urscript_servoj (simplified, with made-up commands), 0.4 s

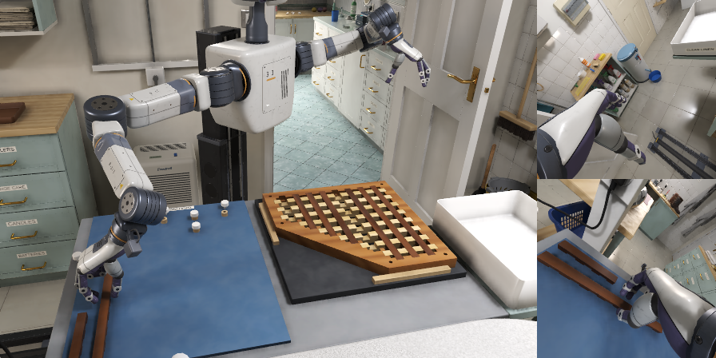R joints 95 104 -109 81 56 -90 114, 229 -784 36, 0 0 -100, -67 -74 0, 24, tips 15 27 125, 24 66 126, 7 66 126, -10 40 66, -22 39 59. L joints 104 71 -73 129 77 -100 70, 450 300 279, 1 0 -100, -96 -30 0, 96, tips 15 12 123, 21 -106 124, 4 -106 125, -13 -107 122, -28 -104 102. Torso joints 678. Base. Camera 921 -1163 700, -51 72 -48, 81 58 1
right: servoj([1.6559, 1.8128, -1.8937, 1.4196, 0.9852, -1.5755, 1.9844])
right: rq_move(191)
right: set_thumb([0.015, 0.027, 0.125])
right: set_index([0.024, 0.066, 0.126])
right: set_middle([0.007, 0.066, 0.126])
right: set_ring([-0.010, 0.040, 0.066])
right: set_little([-0.022, 0.039, 0.059])
left: servoj([1.8237, 1.2384, -1.2785, 2.2496, 1.3382, -1.7449, 1.2256])
left: rq_move(0)
left: set_thumb([0.015, 0.012, 0.123])
left: set_index([0.021, -0.106, 0.124])
left: set_middle([0.004, -0.106, 0.125])
left: set_ring([-0.013, -0.107, 0.122])
left: set_little([-0.028, -0.104, 0.102])
set_torso([0.678])
set_base([0.000, 0.000, 0.0000])

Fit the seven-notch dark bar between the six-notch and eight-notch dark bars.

right: servoj([1.6436, 1.8006, -1.9239, 1.4078, 0.9981, -1.5400, 2.0049])
right: rq_move(254)
right: set_thumb([0.015, 0.036, 0.124])
right: set_index([0.024, 0.060, 0.126])
right: set_middle([0.007, 0.060, 0.125])
left: servoj([1.8235, 1.2373, -1.2788, 2.2490, 1.3377, -1.7450, 1.2259])
set_base([0.000, 0.000, 0.0001])
